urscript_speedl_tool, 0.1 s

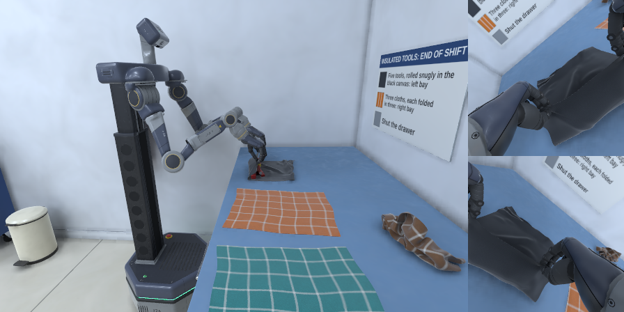R 97 373 1122, 7 100 6, 100 -7 -4, 0, tips 15 46 122, 22 56 125, 4 56 124, -13 52 121, -28 54 110. L 121 384 1326, 6 100 -7, -98 7 18, 0, tips 15 -46 121, 22 -55 126, 5 -54 124, -13 -50 121, -27 -52 109. Base. Camera 1282, -1 30 95, 100 4 0

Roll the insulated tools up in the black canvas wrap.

speedl(in_tool([0.000, 0.043, 0.016, 0.13, 0.00, 0.01]), a=5) # right
rq_move(254) # right
set_thumb([0.000, 0.000, 0.000]) # right
set_index([0.000, 0.000, 0.000]) # right
set_middle([0.000, 0.000, 0.000]) # right
set_ring([0.000, 0.000, 0.000]) # right
set_little([0.000, 0.000, 0.000]) # right
speedl(in_tool([0.000, -0.039, 0.011, -0.13, 0.02, -0.01]), a=5) # left
rq_move(255) # left
set_thumb([0.000, 0.000, 0.000]) # left
set_index([0.000, 0.000, 0.000]) # left
set_middle([0.000, 0.000, 0.000]) # left
set_ring([0.000, 0.000, 0.000]) # left
set_little([0.000, 0.000, 0.000]) # left
set_base([0.000, 0.000, 0.00])
